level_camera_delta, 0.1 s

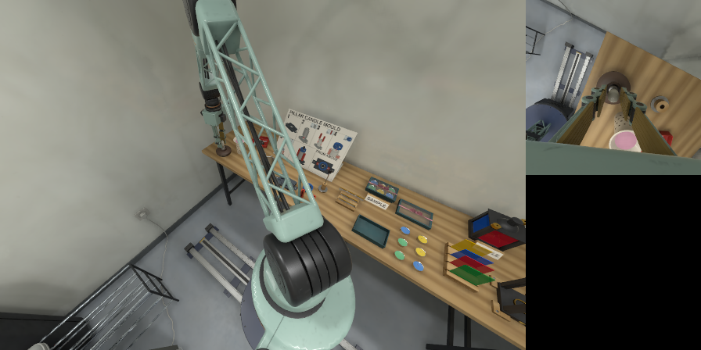R -273 722 923, 0 100 0, 35 0 94, 35. Camera 1586, 0 75 66, 100 0 0

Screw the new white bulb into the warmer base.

R500500500499458500500
